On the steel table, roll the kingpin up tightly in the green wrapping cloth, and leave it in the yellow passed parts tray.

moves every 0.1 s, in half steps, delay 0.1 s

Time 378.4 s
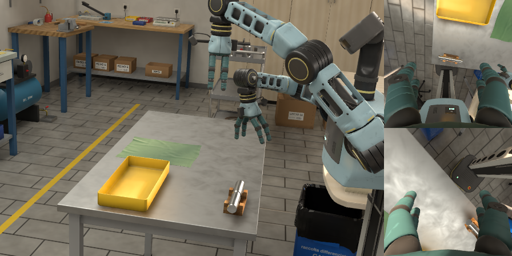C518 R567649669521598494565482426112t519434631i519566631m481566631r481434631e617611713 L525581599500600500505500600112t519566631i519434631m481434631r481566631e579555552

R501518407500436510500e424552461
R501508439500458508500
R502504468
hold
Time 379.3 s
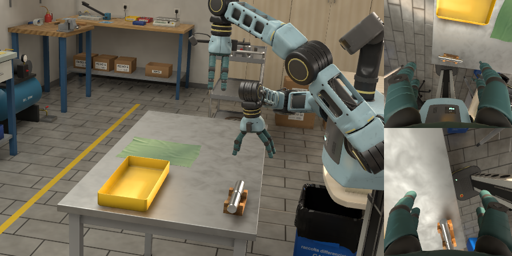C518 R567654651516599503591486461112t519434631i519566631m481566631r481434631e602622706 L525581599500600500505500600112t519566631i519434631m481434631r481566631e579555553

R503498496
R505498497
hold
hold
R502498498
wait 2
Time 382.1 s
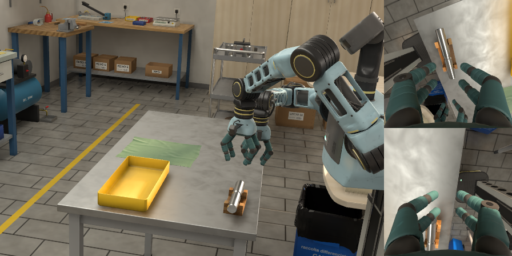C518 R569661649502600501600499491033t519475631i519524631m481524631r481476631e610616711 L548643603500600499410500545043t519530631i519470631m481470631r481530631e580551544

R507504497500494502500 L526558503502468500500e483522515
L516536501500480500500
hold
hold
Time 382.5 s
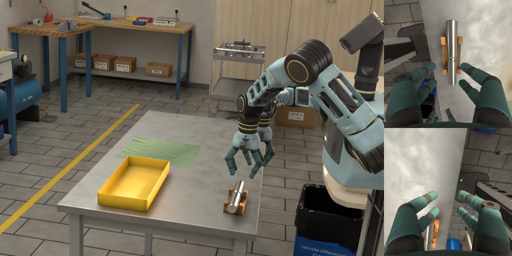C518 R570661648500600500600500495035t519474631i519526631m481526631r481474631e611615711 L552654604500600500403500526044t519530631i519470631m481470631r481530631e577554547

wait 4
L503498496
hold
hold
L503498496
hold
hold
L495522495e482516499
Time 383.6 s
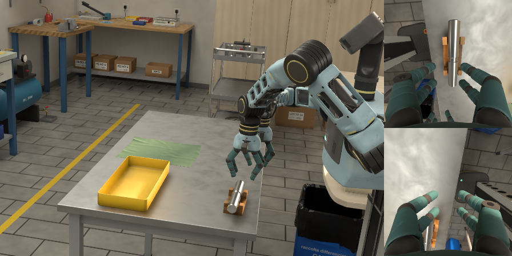C518 R570661648500600500600500495035t519474631i519526631m481526631r481474631e611615711 L553654604500600500403500525044t519530631i519470631m481470631r481530631e577554547

L485544493502498500500e468534498
L481562492e455548500
L481568492e455554500
L487566493e459552500
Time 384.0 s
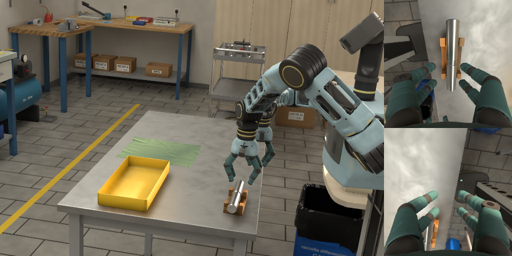C518 R570661648500600500600500495035t519474631i519526631m481526631r481474631e611615711 L551660603500600500403500524044t519530631i519470631m481470631r481530631e573558547

L495560495e464550499
L499554496e466550498
L500546498e470546496
L500532498e480532496
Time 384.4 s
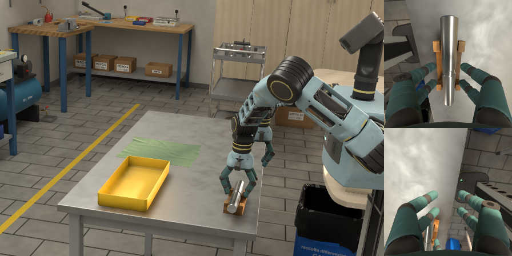C518 R570661648500600500600500495035t519474631i519526631m481526631r481474631e611615711 L549670603500600500403500524044t519530631i519470631m481470631r481530631e567566546

Le490518498
L502506498
hold
hold
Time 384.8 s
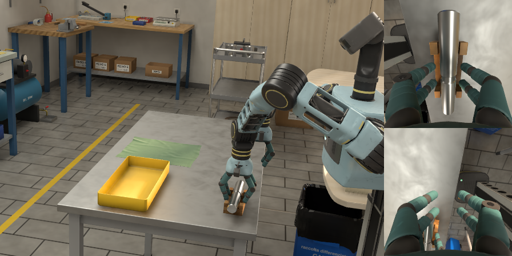C518 R570661648500600500600500495035t519474631i519526631m481526631r481474631e611615711 L549674603500600500403500524044t519530631i519470631m481470631r481530631e564570546

hold
Lt500495500i500504500m500504500r500496500
L500500498
L500502498i500504500m500504500r500496500e494508499
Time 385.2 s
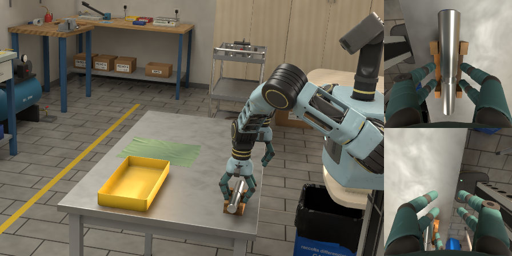C518 R570661648500600500600500495035t519474631i519526631m481526631r481474631e611615711 L549675603500600500403500524041t519528631i519471631m481471631r481529631e564570546

L500502498498498502500t500495500i500504500m500504500r500496500e493512497
Li500504500m500504500r500496500e491514494
Lt500496500i500504500m500504500r500496500
L502500498500500500500t500496500i500504500m500504500r500496500
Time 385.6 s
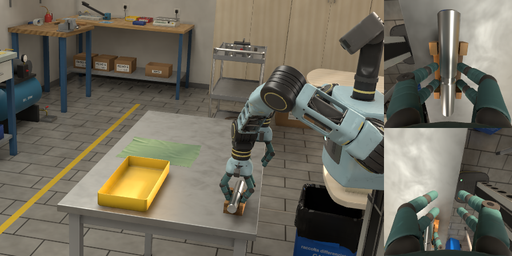C518 R570661648500600500600500495035t519474631i519526631m481526631r481474631e611615711 L549675603499600499403500523031t519523631i519476631m481476631r481524631e563571545

Lt500495500i500504500m500504500r500496500
Lt500501500i500504500m500504500r500496500
L502496498i500499500m500499500r500499500
L502482498t500491497i500511497m500511497r500489497
L502464498t500481494i500523491m500523491r500477491
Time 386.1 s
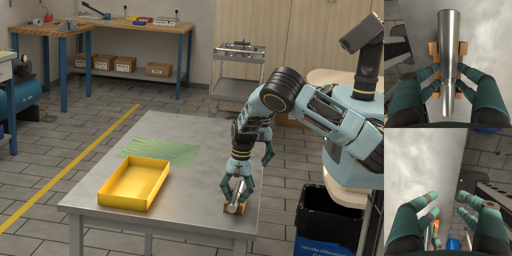C518 R570661648500600500600500495035t519474631i519526631m481526631r481474631e611615711 L549675603500600499403500523028t519522631i519478631m481478631r481522631e563572545

L497444495t500476490i500533484m500533484r500467484
L487430492500496498500i500533483m500533483
L459428478501490496500
L429444466500484492500t500480491i500533483
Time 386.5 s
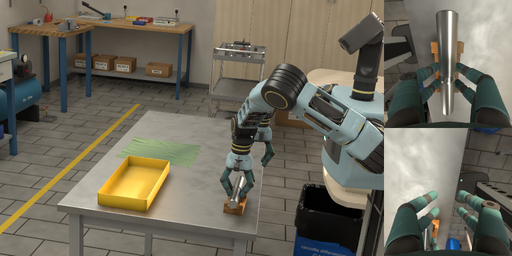C518 R570661648500600500600500495035t519474631i519526631m481526631r481474631e611615711 L548669603500600499403500523024t519519630i519479631m481479631r481519631e564569542

L403466455500480490500r500470484
R499498494 L395486452498478489500
R493496472 L405496454498480491500
R490494443 L428498462499482494500
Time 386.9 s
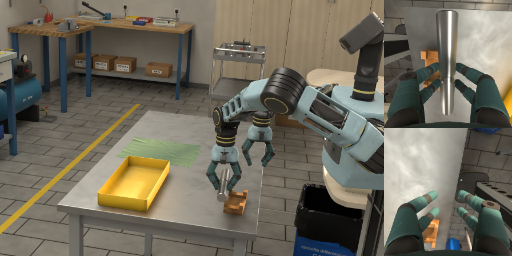C518 R570661648500600500600500495035t519474631i519526631m481526631r481474631e611615711 L535663597505600499401505513024t519519630i519479631m481479631r481519631e561572536

R495492409e400552445 L456496475
R502488382e378538426
R506486369500500502500e370512415
R507486367e373486409
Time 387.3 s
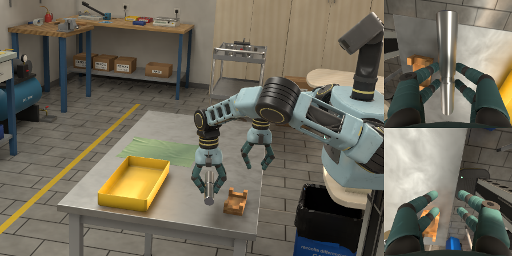C518 R568661636500600500600500495035t519474631i519526631m481526631r481474631e598622704 L525663593509600499401509505024t519519630i519479631m481479631r481519631e559576534

R506488383e392472413
R504490405e418468428
R503494440e450476452
hold
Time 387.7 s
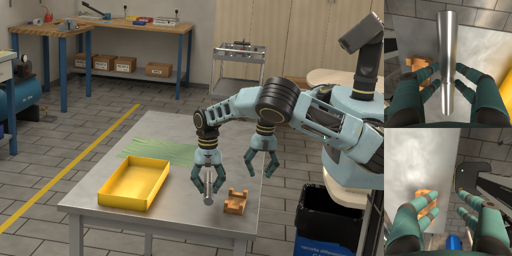C518 R568659617500600500600500495035t519474631i519526631m481526631r481474631e579620690 L525663592508600499400508505024t519519630i519479631m481479631r481519631e559576535

hold
hold
hold
hold
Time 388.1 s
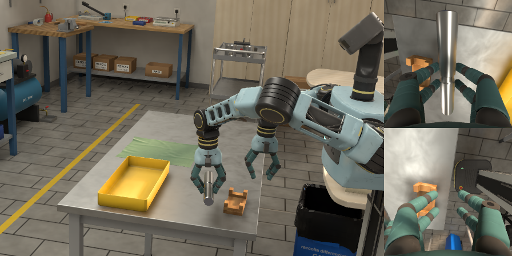C518 R568658613500600500600500495035t519474631i519526631m481526631r481474631e576618687 L525663592508600499400508505024t519519630i519479631m481479631r481519631e559576534

B500502498
B499506492
B499513483
L503492496500500500500 B499520473
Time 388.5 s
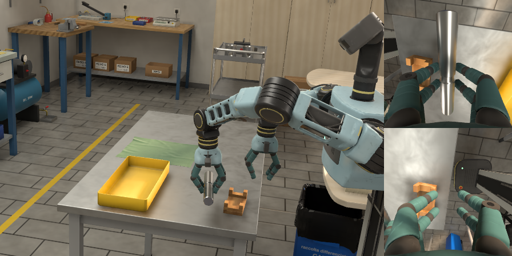C518 R568658613500600500600500494035t519474631i519526631m481526631r481474631e577618687 L525663593508600499401508506024t519519630i519479631m481479631r481519631e559576534

B499526464
B498532457
B498538449
B498544442
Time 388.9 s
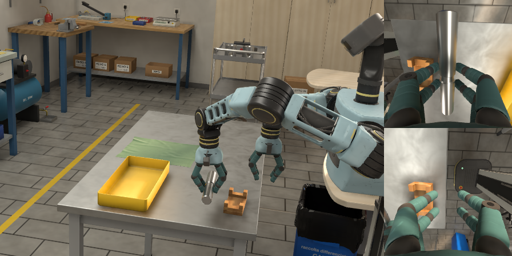C518 R571658610500600500599500484035t519474631i519526631m481526631r481474631e588618682 L526663594508600498402508516024t519519630i519479631m481479631r481519631e554576532

B498548436
B498552431
B499555426
B499558423
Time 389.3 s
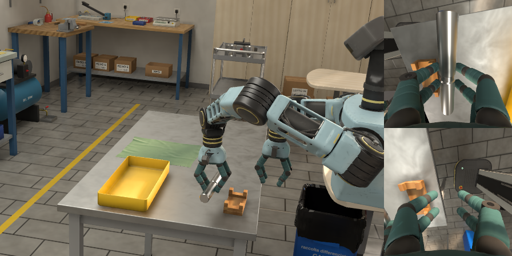C518 R576658602500600500594500465035t519474631i519526631m481526631r481474631e606618671 L528663595508600497407508535024t519519630i519479631m481479631r481519631e544576530

B499560421
B499561419
B499561418
B499560419
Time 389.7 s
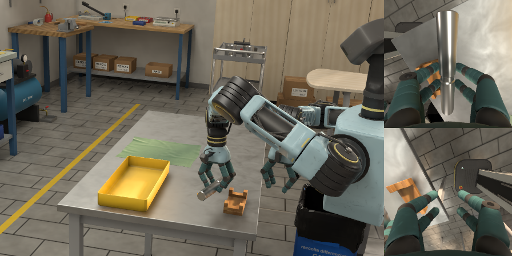C518 R580658592500600500583500444035t519474631i519526631m481526631r481474631e625618651 L532663597507600495418508556024t519519630i519479631m481479631r481519631e531576529

B499559421
B499557424
B499554428
B498550433
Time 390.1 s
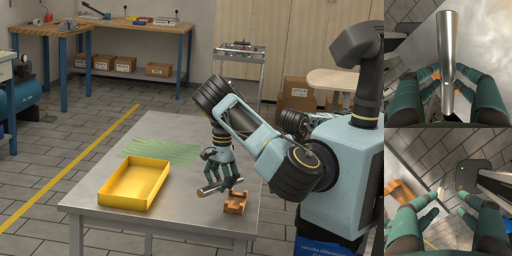C518 R581658581500600500567500426035t519474631i519526631m481526631r481474631e639618628 L535663597505600493433508574024t519519630i519479631m481479631r481519631e519576532

B498545439
B498541445
L502492498 B499536452
B499530460
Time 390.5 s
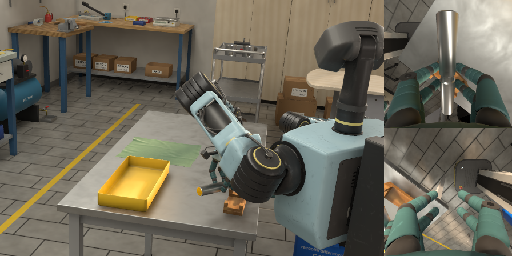C518 R580658573500600500552500414035t519474631i519526631m481526631r481474631e646618608 L538663597504600493449508585024t519519630i519479631m481479631r481519631e510576536

B499523468
B498517477
B499511486
hold
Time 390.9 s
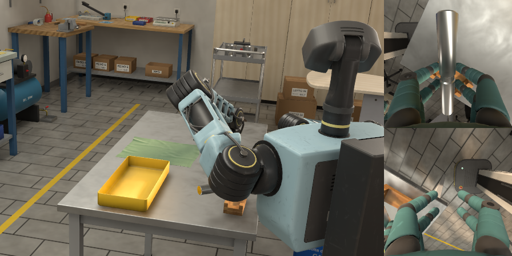C518 R578658568500600500543500410035t519474631i519526631m481526631r481474631e648618597 L539663597504600492458509590024t519519630i519479631m481479631r481519631e505576539

B500502498
B499504497
B499509493
B500513491
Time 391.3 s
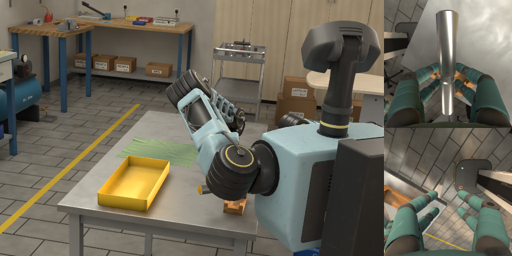C518 R579659568499600500541500409035t519474631i519526631m481526631r481474631e648618595 L540663597503600492459509591024t519519630i519479631m481479631r481519631e504576539

B500516488
B499520486
B499523483
B499526481
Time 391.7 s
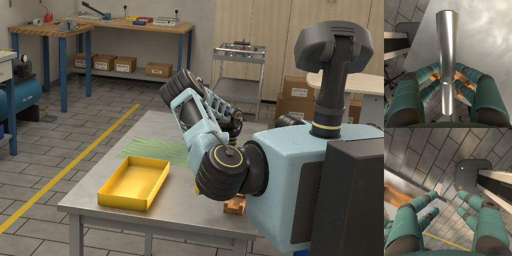C518 R575658565500600500538500408035t519474631i519526631m481526631r481474631e645618590 L537663596503600492462508592024t519519630i519479631m481479631r481519631e500576539

B499529479
B498533477
B499536474
B499539471
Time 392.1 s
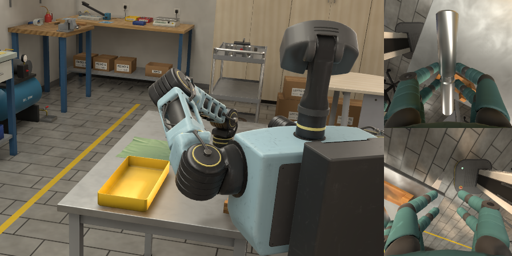C518 R569658560499600500532500405035t519474631i519526631m481526631r481474631e640618580 L533663593502600492468508594024t519519630i519479631m481479631r481519631e492576539

B499542469
B499545468
Lt500481492i500534482m500533482 B499547466
B499550463
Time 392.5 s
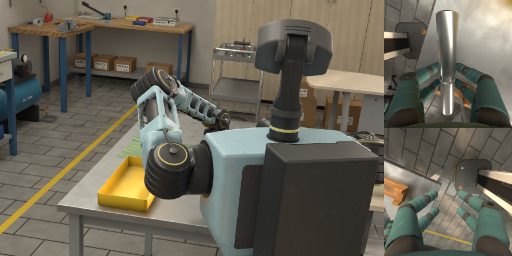C518 R559658554499600500523500403035t519474631i519526631m481526631r481474631e632618568 L526663590502600492477508597024t519519630i519479631m481479631r481519631e480576540

B499553461
B499556460
B499558459
B499560457
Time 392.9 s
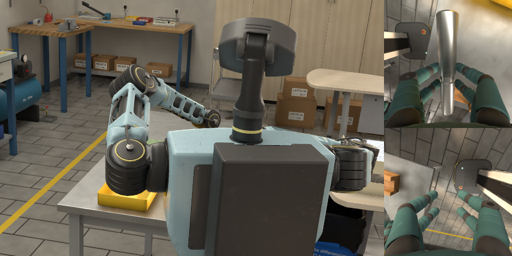C518 R546658548499600500512500401035t519474631i519526631m481526631r481474631e620618553 L518663587501600492488508599024t519519630i519479631m481479631r481519631e466576543

B499562455
B499564453
B499565452
B499567451
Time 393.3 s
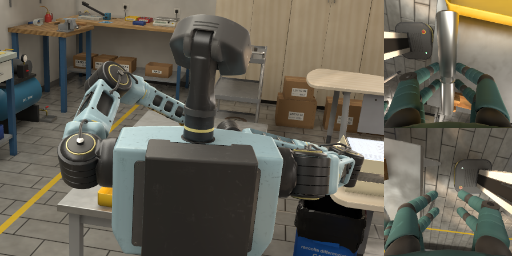C518 R529658542499600500498500400035t519474631i519526631m481526631r481474631e604618537 L507663585499600492502508600024t519519630i519479631m481479631r481519631e450576549

B499569450
B499570449
B499571448
B500573447
